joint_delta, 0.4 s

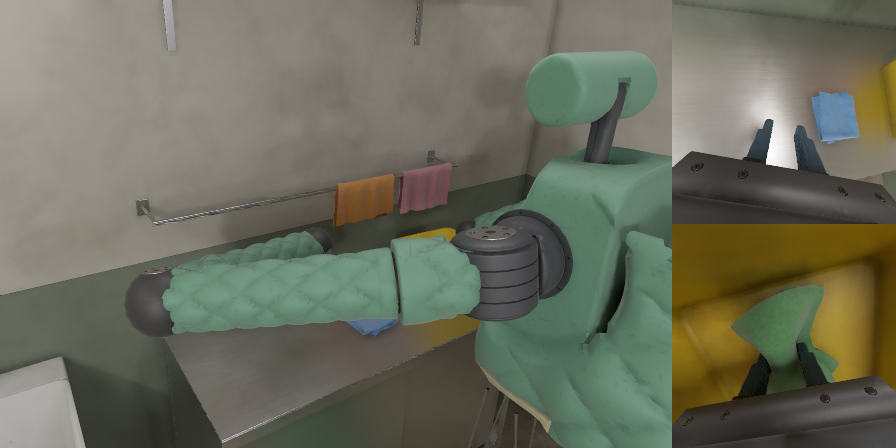R joints 66 72 -97 107 72 -63 -128, 638 -493 34, 0 0 -100, 20 98 0, 38. L joints 79 51 -97 122 51 -58 60, 723 117 212, 42 -28 -86, -40 -91 10, 30. Torso joints 921. Base. Camera -270 881 948, 70 -59 -40, -64 -77 3

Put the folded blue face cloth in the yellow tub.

R499502500498498500497544 B500500500
